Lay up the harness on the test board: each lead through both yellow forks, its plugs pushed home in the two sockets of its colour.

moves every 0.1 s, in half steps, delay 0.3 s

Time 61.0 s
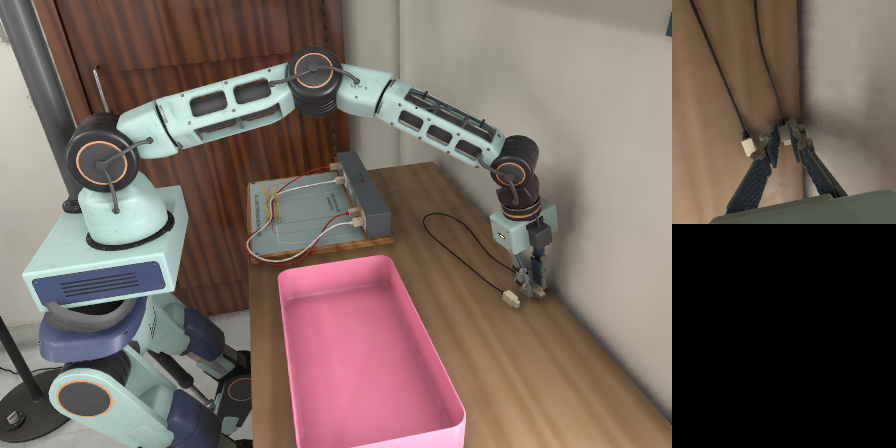C530 R582650438524597509590475536018e486555454

R502504501
R499500502500498500491
R490482505499486502491
R475458511498472506491
R447432520495454509500
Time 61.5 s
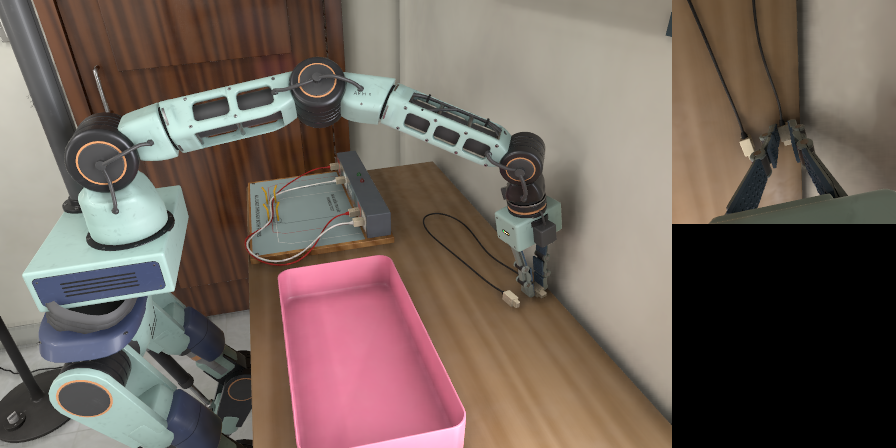C530 R582650438522597508590476536018e486556453

R423424529491442514500e470422541
R405424534489438515500e457414553
R395434533487440515500e449414559
R388440535486440512500
R388446535486440510500
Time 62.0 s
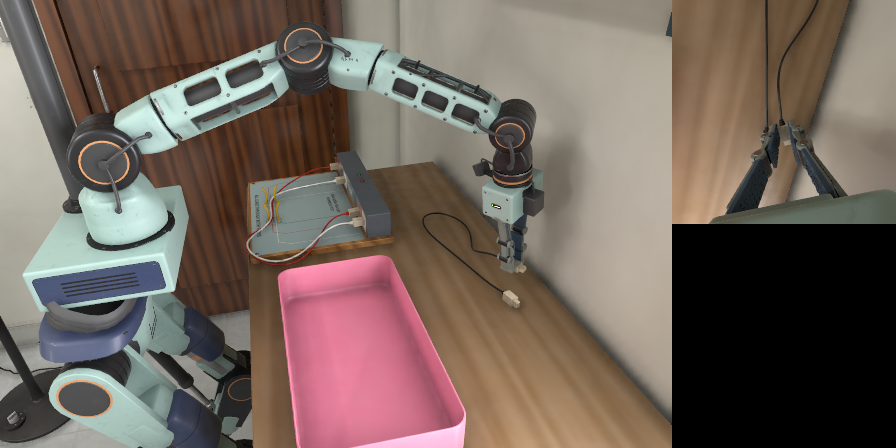C530 R570636443512599510572484568017e482543458

R385454536489438507500
R381462535492436504500
R381472535495436503500e410418519
R379480536497436501500
R377486535500436500500
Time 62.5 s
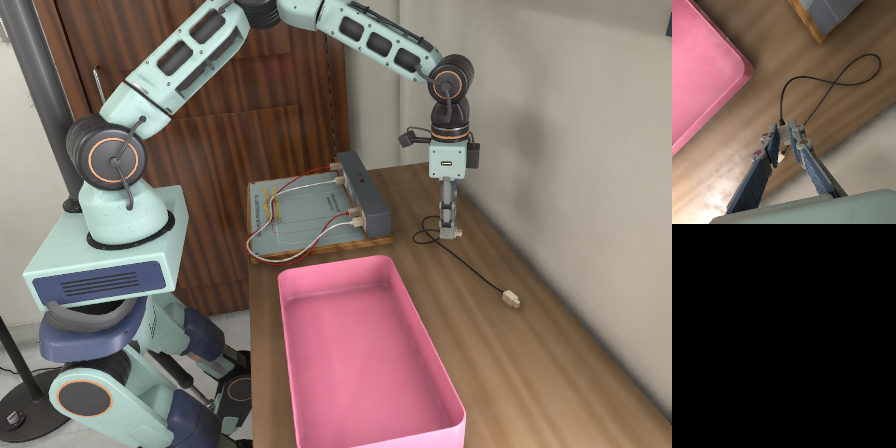C530 R536621453503600502518498598017e459512474

R377488533503436499500
R377492533505436497500
R378496532509436497500
R380500532516438497500
R384506533520438496500e438462431
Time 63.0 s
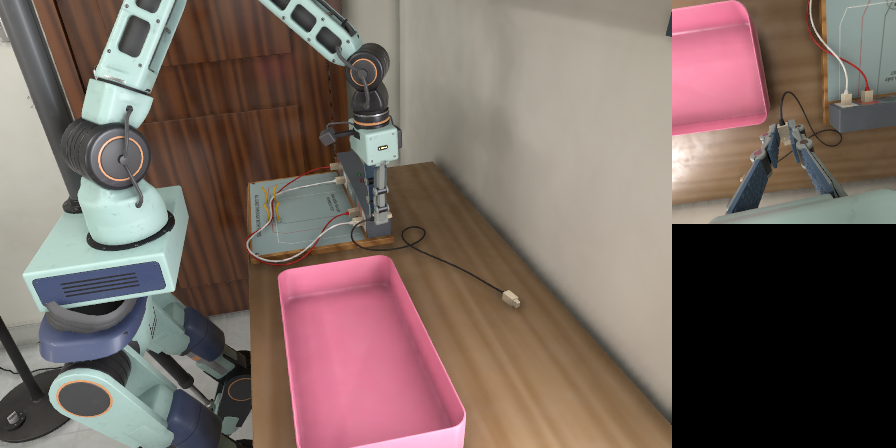C530 R503617462504600504460498591017e433491467

R391512544524440497500e458476448
R395520558525438500500
R404526569526438504500
R411530578528438505500
R419532587527442507500
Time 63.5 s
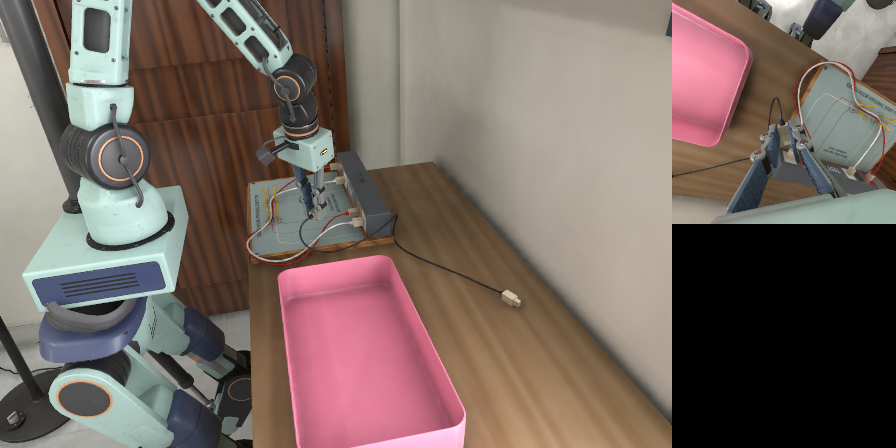C530 R475619471502597522419488558017e420482453

R428530590527446507500
R442526599522456505500
R458520608518470504500e531526554
R475512608510484501500
R487506603506494500500
